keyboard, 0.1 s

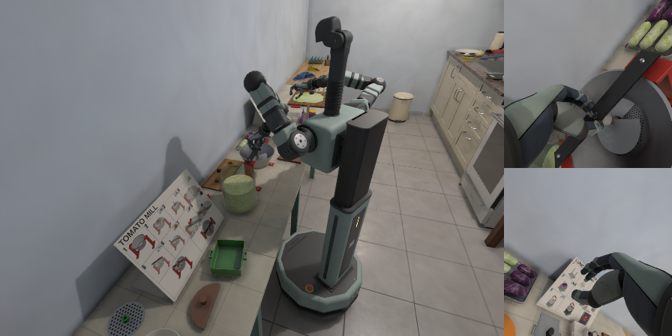R 236 528 1527, -41 87 28, -71 -50 50, 29, tips 13 18 104, 20 60 106, 6 60 105, -8 34 55. L -12 686 1168, -1 100 -1, 93 0 -37, 23, tips 13 -21 105, 19 -56 105, 5 -56 106, -8 -36 47. Base. Camera 1629, -3 57 82, 100 5 0

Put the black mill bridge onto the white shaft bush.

R> x1 L> f3 x15
